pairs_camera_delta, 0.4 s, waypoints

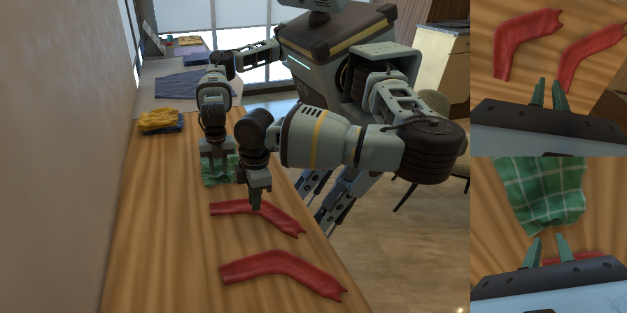R -55 47 991, 4 83 55, 99 -11 9, 30. L 48 115 721, 4 84 54, 23 52 -82, 16. Base. Camera 1445, -4 -84 -55

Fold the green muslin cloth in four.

R: position x=-54 y=+5 z=+13 rotation rx=-0.3 ry=-3.0 rz=-1.7 | L: position x=+0 y=+0 z=+0 | base forward=+0 left=+0 turn_left=+0.0
